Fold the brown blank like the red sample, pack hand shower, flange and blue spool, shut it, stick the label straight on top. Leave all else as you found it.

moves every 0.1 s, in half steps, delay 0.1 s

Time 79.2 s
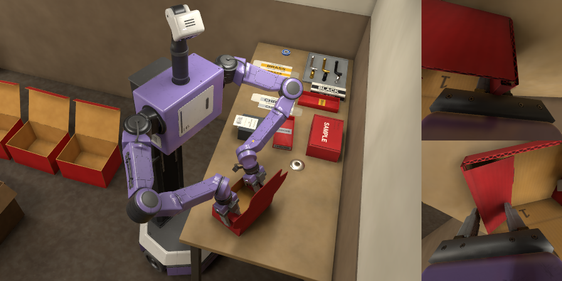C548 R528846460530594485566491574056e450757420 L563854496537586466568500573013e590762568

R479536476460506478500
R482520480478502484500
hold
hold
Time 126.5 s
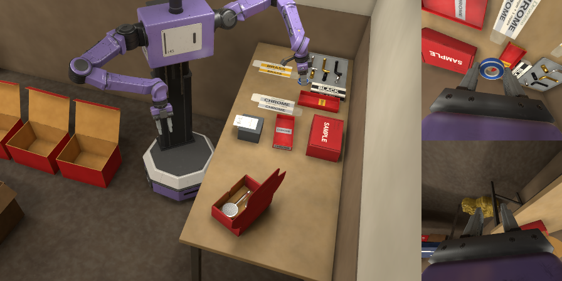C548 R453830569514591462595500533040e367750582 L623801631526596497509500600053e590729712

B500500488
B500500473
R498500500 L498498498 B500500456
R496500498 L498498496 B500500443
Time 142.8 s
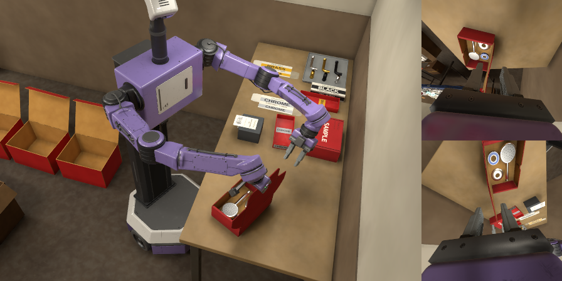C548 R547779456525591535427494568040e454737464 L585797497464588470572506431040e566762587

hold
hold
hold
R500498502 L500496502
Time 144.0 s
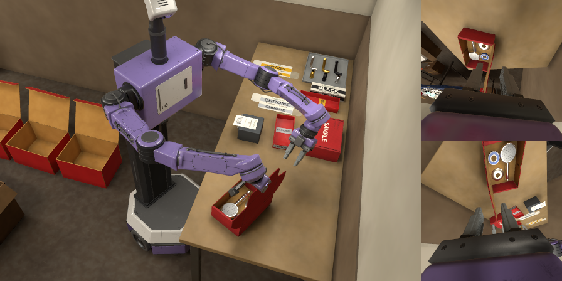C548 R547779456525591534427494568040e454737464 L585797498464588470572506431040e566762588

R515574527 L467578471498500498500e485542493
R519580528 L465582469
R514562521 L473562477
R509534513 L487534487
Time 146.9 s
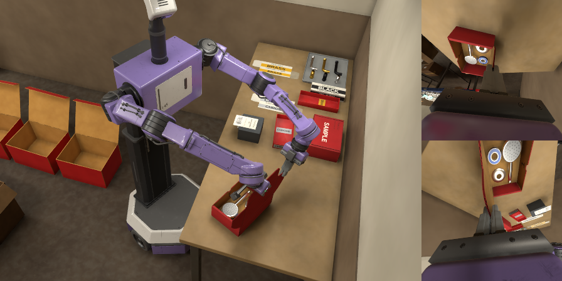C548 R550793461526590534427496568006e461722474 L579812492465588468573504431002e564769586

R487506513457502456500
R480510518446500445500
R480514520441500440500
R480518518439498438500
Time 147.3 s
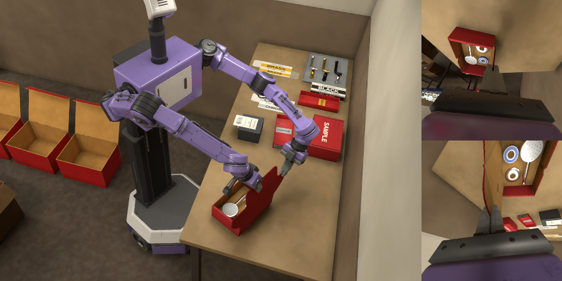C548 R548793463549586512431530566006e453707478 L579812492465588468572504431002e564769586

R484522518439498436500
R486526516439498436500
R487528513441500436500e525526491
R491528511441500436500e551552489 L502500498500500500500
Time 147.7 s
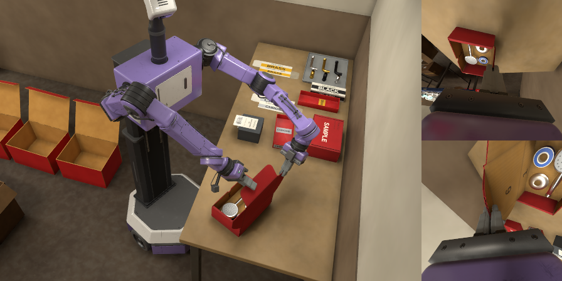C548 R545796465577562484451574546006e447699480 L579812492465588468573504431002e563769586

R493530511441500436500e575578490
R497530508441498436500e592600498
R499530508441498436500e602622510 L500500500
R499530508441498434500e600642518
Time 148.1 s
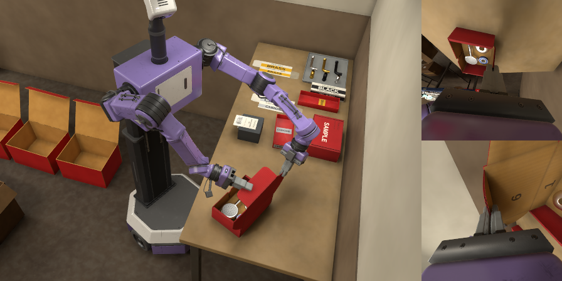C548 R543800466593521469483597515006e457709479 L579812492465588468573504432002e564769586

R499528508447498439500e580644516
R499520508466500459500e545604505
R501512508484500480500e521556504
Re504516500
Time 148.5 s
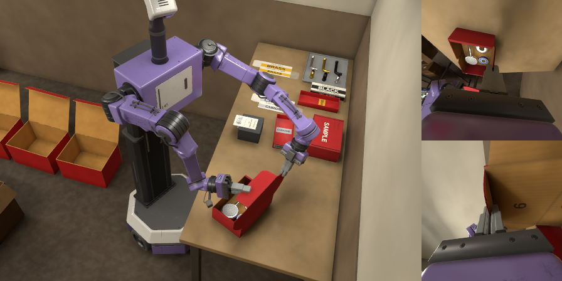C548 R543804467594483469513598487006e471731481 L579812492465588468573504431002e564769586

R501502506500498498500
hold
hold
R496488504525498526534
R489472507550498551500
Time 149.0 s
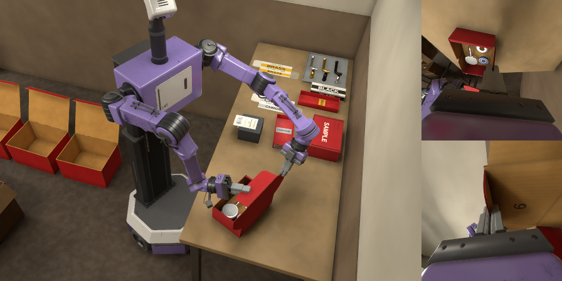C548 R543804467593482469514598486006e471733481 L579812492465588468573504431002e564769586

R477454506568500569500
R465444508572500571500
R460440498568500569500
R456440480565498566500
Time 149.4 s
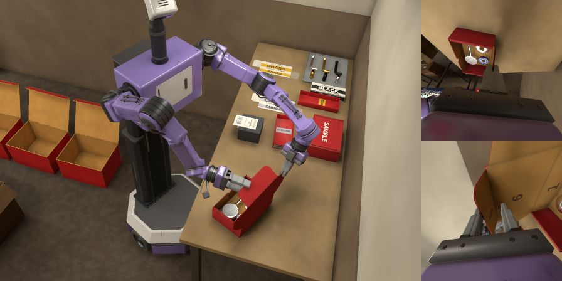C548 R540799468593522469482597517040e457709479 L579812492465588468573504431002e564769586

R453440459563498564500
R449446431561498560500
R446456409559498560500
R453486398561496560500
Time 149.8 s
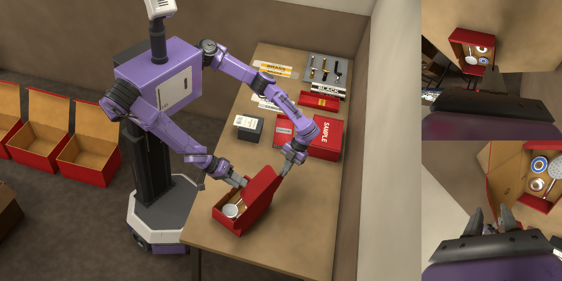C548 R533789463576563486450572549040e432694478 L579812492465588468573504431002e564769586

R465520395561496560500
R480558402560498558500
R491580410558498554500
R502590438547498545500
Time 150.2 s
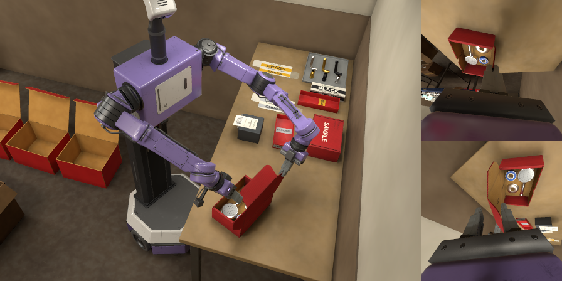C548 R526789446551585514431530566040e430705467 L579812492465588468573504431002e564769586

R508590465536498533500
R513584493520498520500
R517578512
R516556516
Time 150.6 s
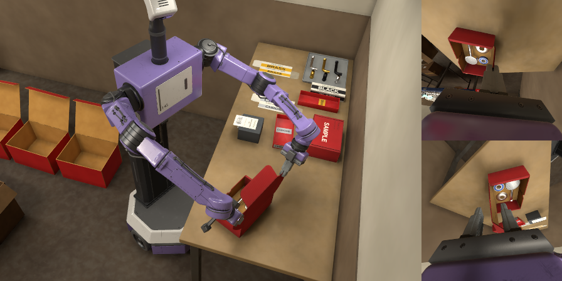C548 R527805438531588536427497569040e446725462 L579812492465588468573504431002e564769586

R511532513
hold
hold
hold
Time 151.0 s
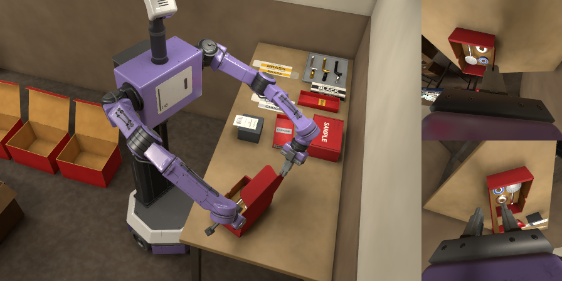C548 R529812440529588537427495569040e449730463 L579812492465588468573504431002e564769586

hold
hold
hold
R498498498
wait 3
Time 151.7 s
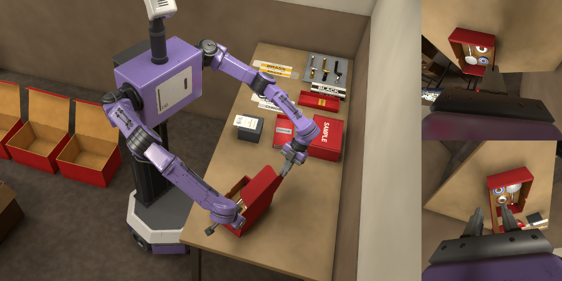C548 R529812440529588537427496569040e449730463 L579812492465588468573504431002e564769586

R500500500500500500460
hold
hold
hold
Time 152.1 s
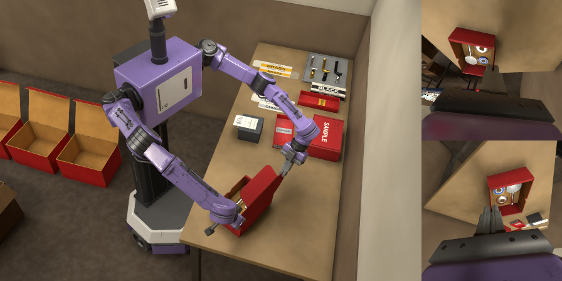C548 R529812440529588537427496569002e449730463 L579812492465588468573504431002e564769586

hold
R498500502
Re483514488
Re474526479
R500500502e467538475
Re469540477
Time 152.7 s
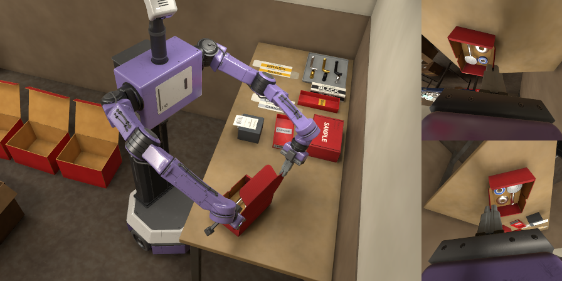C548 R529812440529588536427496569002e447731461 L579812492465588468573504431002e564769586

Re470546479
Re474548481
Re474548485
Re477546488
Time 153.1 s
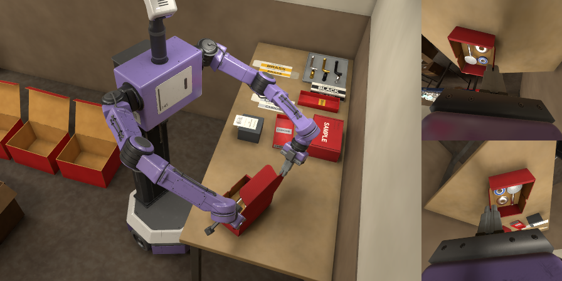C548 R529812440529589536427496569002e442738458 L579812492465588468573504431002e564769586

Re481552488
Re481554492 Le500500500
Re483554496
Re490554497
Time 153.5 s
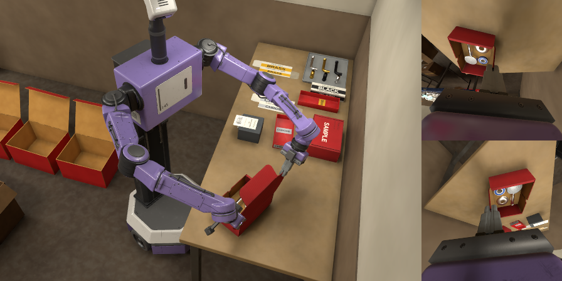C548 R529812440529589536427496569002e439746456 L579812492465588468573504431002e564769586

R497500506502518498500e463542492 L494500503500482500500
R491500515502546498500 L487500507502454500500e514514553
R489500525500570498500 L477500510502430498500e518516577
R487500531500582500500 L471500513502418498500e518514577
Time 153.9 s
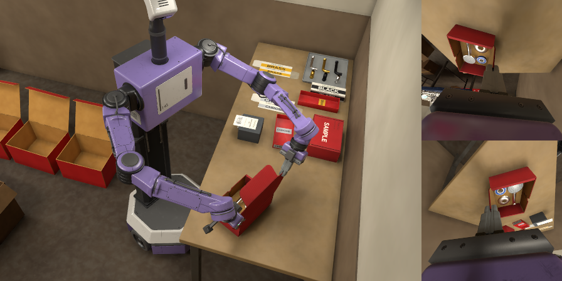C548 R529812440532589532434496575002e434753454 L578812493468588466579504438002e565770589

R489500533500586500500 L467500509504414498500e515504563
R493500533500586502500 L468500503504414500500e511496543
R498500534500586502500 L468500499504414500500e506492521
R500500534500584502500 L468500497504414500500e504490502
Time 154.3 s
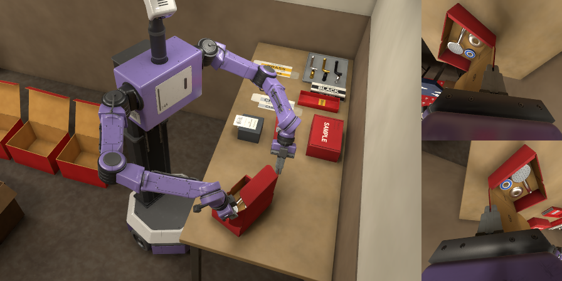C548 R526811445543590512478498598002e421748452 L574811495490589456599503483002e567771601

R504500534500584502500 L467500493504414498500e500490482
R505502534500584502500 L469500491504416498500e496492466
R507502533498584500500 L469502489502416498500e493492452
R509504533496584496500 L470502487498416496500e488494445
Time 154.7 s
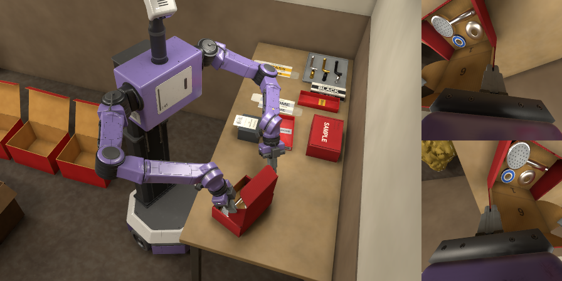C548 R527811450542590488529499596002e422742452 L568811494514590458594502534002e568770600

R505508534493576491500 L469506491491422491500e487500451
R498512534486566483500 L468510497484434486500e486508463
R485522534477546472500 L465520510473454475500e491522493
R471530535468526463500 L462528524464476466500e494534523
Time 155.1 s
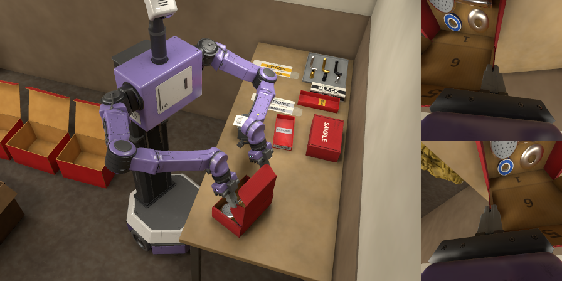C548 R528812456536587466569500573002e431737454 L563812493536587466569500573002e566769592

R464540536461510456500 L461538534457492456500e494544543
R460544536457502452500 L464544536455498452500e491550545
R463550534455500450500 L467548534455500450500
R467552530455500450500 L469552531455500450500e484544518
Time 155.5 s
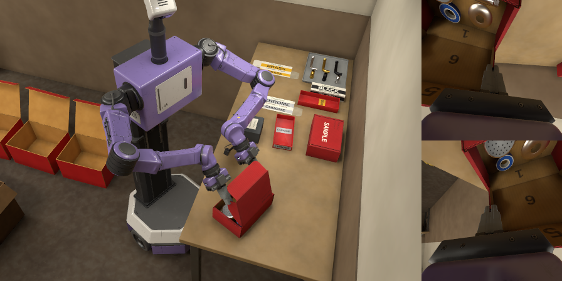C548 R523817462550566444576497565002e432742454 L556817497557567453561503579002e565776597

R476542525464500460500 L476542525462500462500e486530505
R486526516 L486526516477500476500e492514497
hold
hold
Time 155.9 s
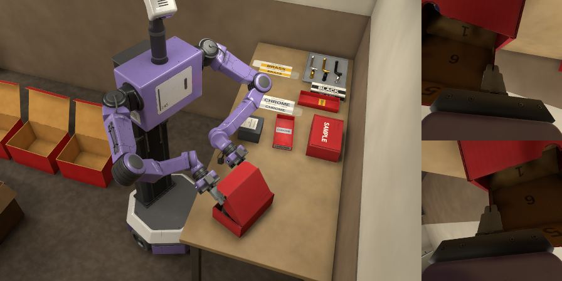C548 R518825466563538433575493566002e434756455 L552824502570539440562507578002e562782599

hold
R500500500500500500540
R498498502500500500540
R492496503500500500540
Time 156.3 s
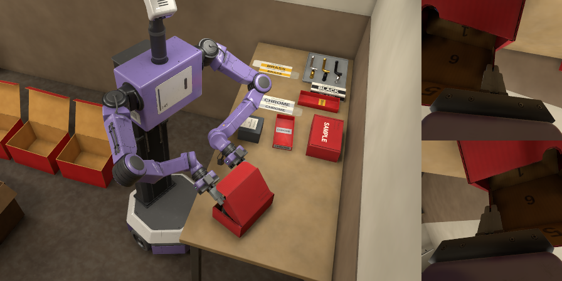C548 R518825466564537432574493566003e435756455 L552825502570538440563506578002e562781599

R468488503500500500536
R439480494502500502500
R415474461503500506500e401462478
R412468425507502513500e377436481 L498500500498500500500
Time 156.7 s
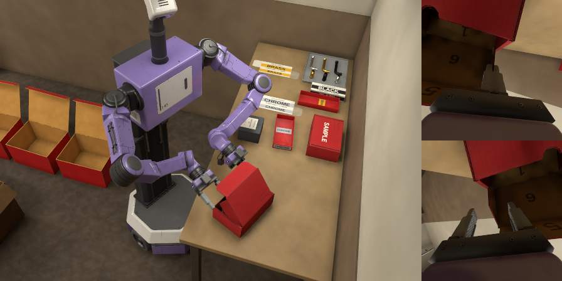C548 R514823467564537433574493567070e431755454 L552825502571538440563506578002e562781599

R435456420520504534500e385414492
R466440441534504555500e420396504
R493430471546502572500e465388514
R509426491550496579500e506388519
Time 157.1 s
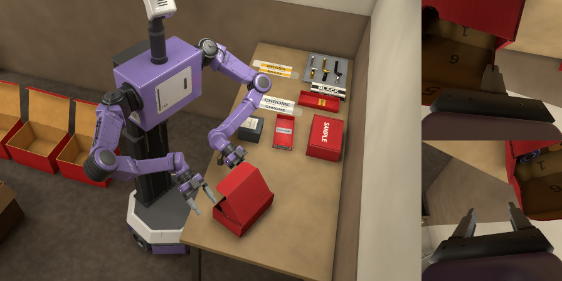C548 R502817455555553436576500565070e412742452 L551825502571538440562506578002e562782599

R518426500551492581500e540400522
R536438516550464575500e552436517
R554456533551430563500e551478507
R571478547553402549500e562514500
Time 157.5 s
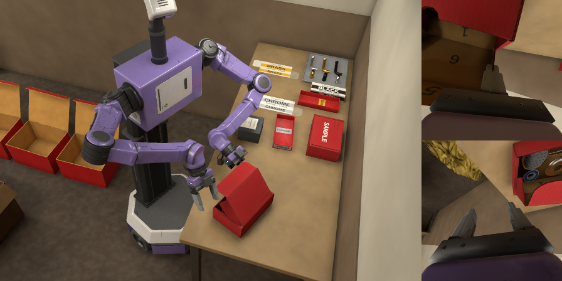C548 R504805453525587458569515571070e415726455 L552825502571538440563506578002e562782599

R578492554554390541500e582534500
R579500562552384537500e613542508
R580504570548380535500e633548522
R580514588539376530500e647550539
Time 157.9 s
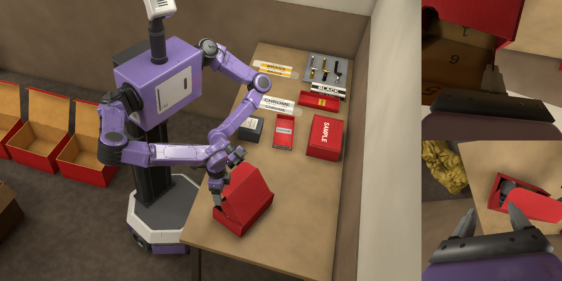C548 R516802461511599498514500599070e428729455 L551825502571538440562506578002e562782599

R579524606529374523500e651554557
R574540609520390514500e633556565
R567554600513414509500
R545548568509446505500
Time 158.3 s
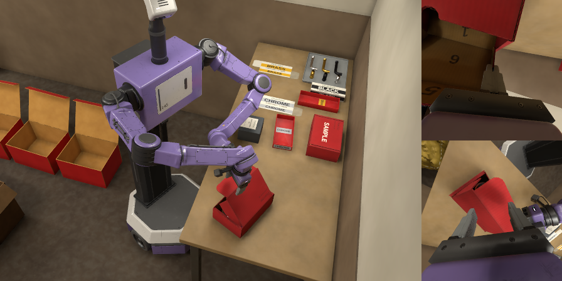C548 R529806477488598518447478582070e453738463 L552825502571538440563506578002e562782599

R524532536
R507512509
hold
R500500498498500498500
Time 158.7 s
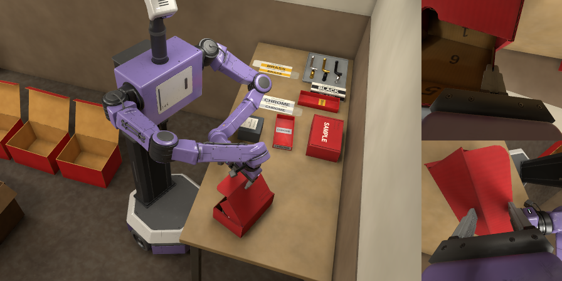C548 R535812486480596518430473566070e463744470 L552825502571538440563506578002e562782599

hold
hold
L498498502498500500540
L497496506498500500540e506488497
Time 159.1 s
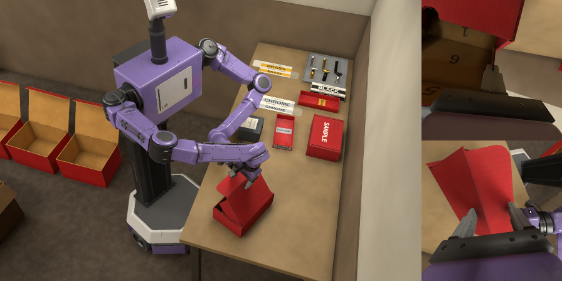C548 R535812486481597518430474566070e463744470 L552825502571538440563506578002e562782599

L495488531498500500540e513478513
L502480558500500500537
L535482581502502500500
L567490584510508499500
